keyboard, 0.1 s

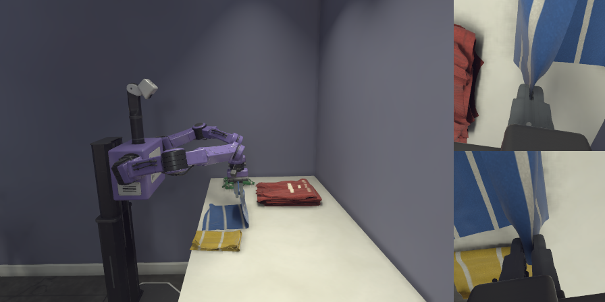R 41 496 1326, 5 100 0, 100 -5 -2, 11. L 46 495 1588, 5 100 0, -100 5 2, 3. Base. Camera 1456, -1 21 98, 100 3 0

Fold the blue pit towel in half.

R> a14 f4 w1 l1 x6 L> a14 f4 l1 x1
